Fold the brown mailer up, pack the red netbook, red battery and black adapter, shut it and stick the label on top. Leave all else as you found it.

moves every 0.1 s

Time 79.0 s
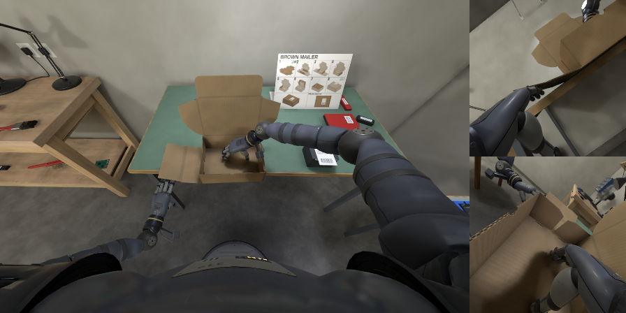C555 R502659359497600501400497504096t515491623i521602625m504602625r488602622l473600604e579577315 L429673324512562578491578439096t515526615i521382617m504383619r487382615l472386596e382604239 E500555

L501458504499503500500i500512507m499512507r500513508l500511508
L506462506498504500500t500496502i500511506m500511505r500513505l500510507
L509464507498505500500t500497502i500510505m500511503r500513503l500509506
L509466508498505500500t500495503i500509503m500510501r500511501l501507504
L508470508495508501500t500493504i500508502m500506500r500506500l501506503
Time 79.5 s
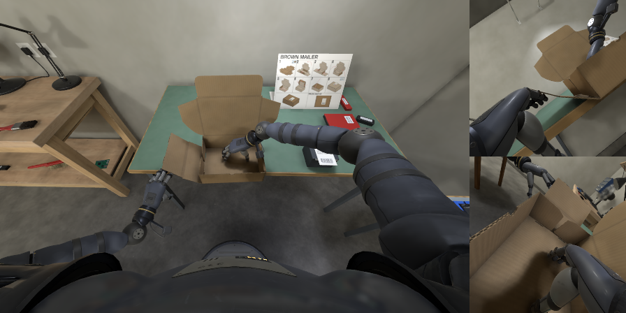C555 R502659359497600501400497504096t515491623i521602625m504602625r488602622l473600604e579577315 L433652326517565574485576437096t515518620i521400625m504401625r488402622l472401605e372590239 E500555

L507473508493512502500t500492504i500506500m500505500r500505500l500502501
Rt501504500 L506476508492515504500t500489504i500505500m500504500l500502501
L506478508491516504500t500489502i500502500
L507479510490516504500t500491501
Rt501504501 L507479511490516504500t500495500
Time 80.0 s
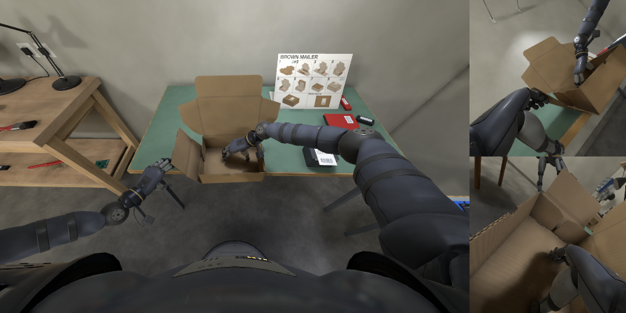C555 R502659359498600501400497504096t515492623i521602625m504603625r488602622l473600604e580577315 L437641328529576558464565433083t515503624i521406626m504405625r488405622l472404607e365573243 E500555

L508480513491515504500i500501500m500501500
L509481515490515505500t500494501i500503500m500502500
L511484518490513507500t500499500i501499499m500500501
L513486519491512508500i501497499m500499500e501501516
L516486521491512508500i501495499m500499500
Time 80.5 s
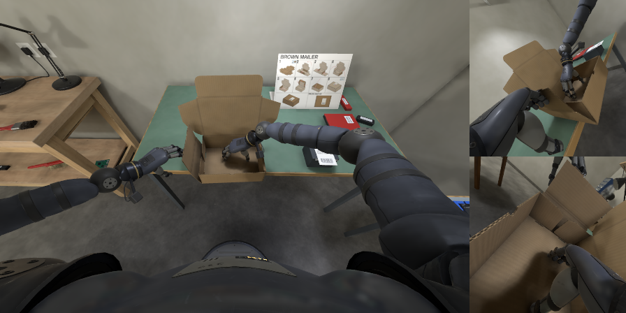C555 R502659359497600501400497504096t515491623i521602625m504602625r488602622l473600604e580577315 L443630335532588534438547437078t515500625i521408625m504406625r488405622l472404607e364567249 E500555

L515486524490512510500
L518489524490513509500i500496500
L519491524492514509500
L521497524494515508500
Rt502504500 L523502524495517507500
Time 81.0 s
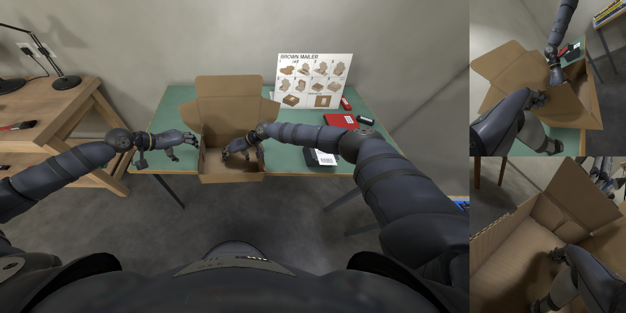C555 R502659359497600501400497504096t515492623i521602625m504603625r488602622l473600604e580577315 L453625345523596514417527450080t515501624i521405625m504406625r488405622l472404607e371577265 E500555

L525507523496518506500i500499500
L524510523497517505500
Rt502504501 L521517520497517505500
Rt502502501m497501501 L517525517498518505500
Rt501500501i500497501m499499501 L512530514499516506500
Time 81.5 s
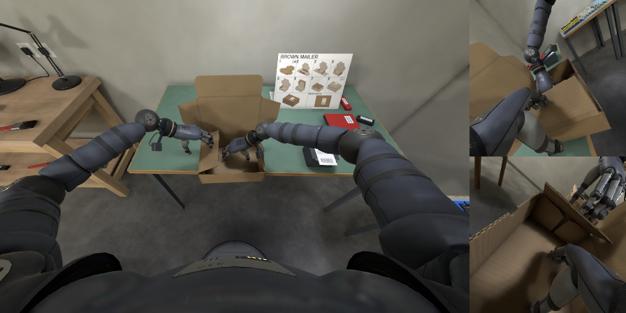C555 R502659359497600501400497504096t515491623i521602625m504602625r488602622l473600604e580577315 L464632354517599503404517480080t515501624i521406626m504406625r488405622l472404607e386586285 E500555

Rt500505502i500494502m500497501 L508532512501513506500i500497499
Rt500511503i500492502m500496501 L502532510503509507500
L497533507505504508500i500501500
Rt500513503i500497500m499497501 L494529506506501507500i500502500
Rt500509502i499500500m499498501 L494525507505500505500
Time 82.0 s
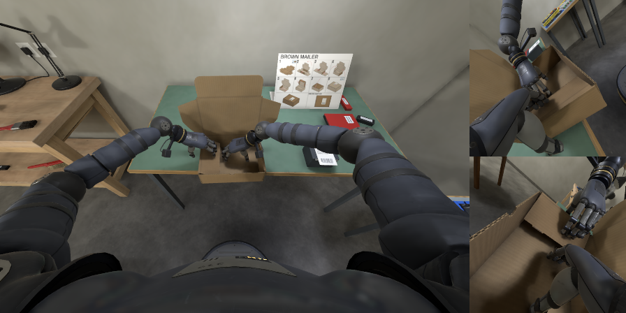C555 R502659359498600501400498504094t515491624i521598626m505602624r488602622l473600604e579577315 L464646357506599510401506492081t515501624i521404625m504405625r488405622l472404607e393590290 E500555

Rt500506502i500501500m499499501 L495523508505500504500
Rt500504501i500501500 L496522508505500503500i499502501
Rt500503501i500501500 L497516506m500502500
Rt500502501m500499502 L498508505501499501500i500503501
Rt500502501i500502500 Li500503501
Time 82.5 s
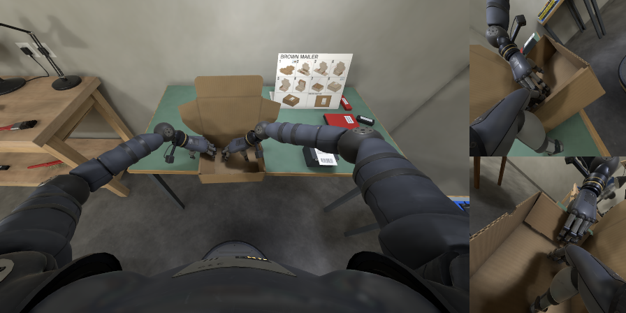C555 R502659359498600501400498504094t515491624i521599626m505602624r488602622l473600604e579577315 L463653359502599516400504492081t515501624i521405625m504405625r488405622l472404607e394592289 E500555

Rt500501500 Li500503501
Rm499500501 Lt500498500i500499500m500500501r500502500l500502501
Lt502488501r499507500l497501500
Rt500501500i500503499 Lt501488501
Lt501488501i500507501m500507500r500507500l497498499
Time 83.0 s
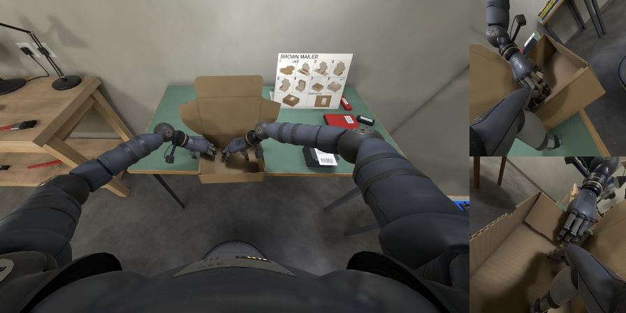C555 R502659359498600501400498505095t515490624i521599626m505602624r488602622l473600604e579577315 L463653359502599516400504492073t516492625i521403625m504405626r487409622l471407608e394592289 E500555

Lt501488501r500507500l499498499
Lt501488500l499498499
Lt501488500r500506500
Lt502488499i500501500m500503500r500506500l499498499
Lt502489499i500501500m500504500r500506500
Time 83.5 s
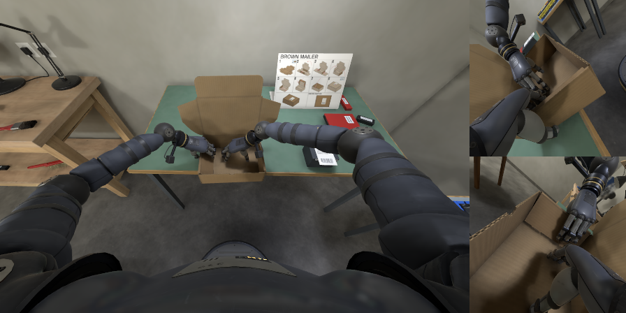C555 R502659359498600501400498504095t515490623i521599626m505602624r488602622l473600604e579577315 L463653359502599516400503492050t518474626i521409626m504410626r487414622l470409609e394592289 E500555

Li500502500
Lt501495499m500503500l500498499
Lm500503500
hold
Lt496503500i500497499m500500499r501500500l501500500
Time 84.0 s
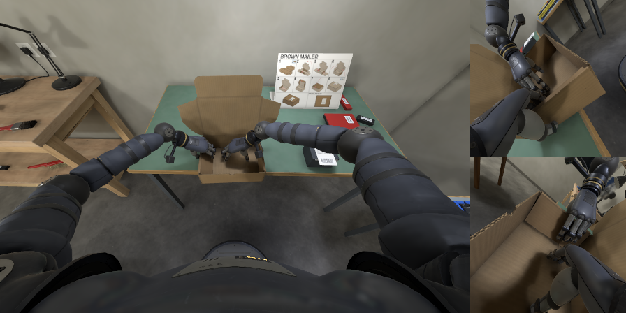C555 R502659359498600501400498504095t515490623i521599626m505602624r488602622l473600604e579577315 L463653359502599516400503492040t519466625i521411626m504412626r487416622l471411609e394592289 E500555

R504517499 L498504502499500501500i500501499l501503500
R503518499 L496506502498500502500l501502500
R503519499 L495507503498500503500t499503500i500504500r500500499l500501499
R504520499 L495506503498500504500t499501499i500501500l500498499
L494504503498500506500t501484494i500509500m500505500r500502500l499497498
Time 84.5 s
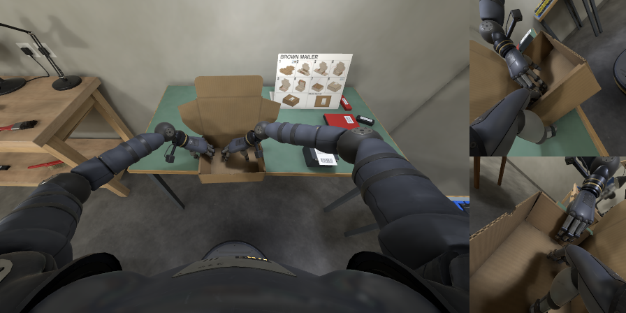C555 R502659360498600501400498504095t515490623i521599626m505601623r488602622l473600604e579577315 L461655359497599514400498492043t515470624i521411625m504412625r487414621l473417611e395592290 E500555

L493502503499500507500t503470487i499517499m500509499r500505500l499497498
L494500503499500507500t504466483i499522498m500511498r501506500l499497498
L491499503499499507500t503480489m500510499r501506500l499497498
L490497503499499507500i500522498m500512499r501507500l499498498
L489495503499500507500t502482490i500523497m500513498r500507500l499499498
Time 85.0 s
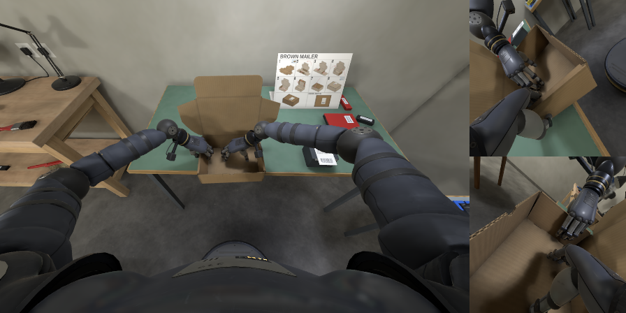C555 R501659359498600501400498504095t515490623i521599626m505602623r488602622l473600604e578577315 L458653358485598513401486492017t517448617i521416625m504416625r488417622l473417611e394589292 E500555

L489494503499500506500t502485492i500523497m500513498r500507500l499501498
L490492503499499506500t501489495i500523496m500513498r500508499l500502499
L492493503t501491496i499521495m500510498r500506499l500504500
Lt502488493i499520496
Lt502487492l500503500
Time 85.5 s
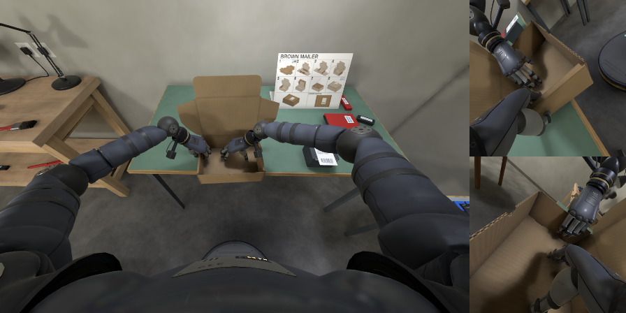C555 R501659359499600500400499504095t515491624i521600626m505603623r488602622l473600604e578576315 L456652358479597511402479492007t517442615i521421625m504420625r487421621l473421609e394587293 E500555

Lt502487492m501511498
hold
L498498504504500497500t501493496i500516497m500509498r500504500
L501502503510500492500t500498499i500514498m500507499
L504505502513500489500t499500500i500511498m500505499r500503500
L507508502514501488500t500499500i499508499l500501500
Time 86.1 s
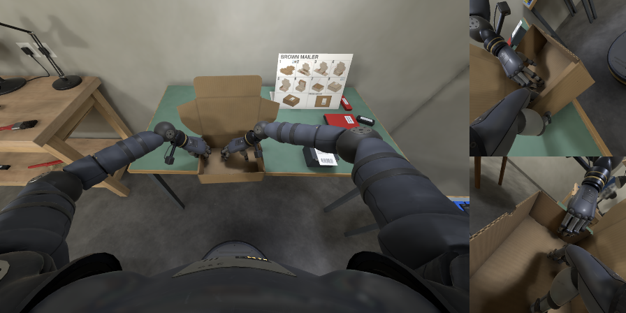C555 R501659360499600501400499504095t515491624i521600626m505603623r488602622l473600604e578577315 L457653358485597520401487491007t517444617i521423625m504422625r487422622l473422609e391589289 E500555

L508511503512501489500i500504500m500502500l500502500
L509512503511501491500t501495498i500501500m500502500r500502500
R507520499 L509514503508501494500i500499500l500502500
L508516502505501497500t501496499i500502500r500502500
L507521501503501500500r500502500
